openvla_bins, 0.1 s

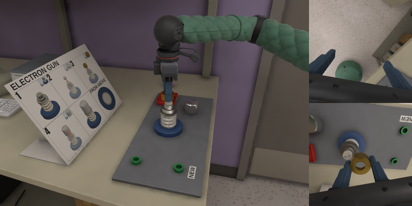R 43 -28 820, 1 87 49, 5 49 -87, 41. L -274 117 295, 2 87 49, -10 -49 87, 110. Camera 557, -2 -87 -49

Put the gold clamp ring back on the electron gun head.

129 125 135 128 120 123 72 128 128 128 128 128 128 255
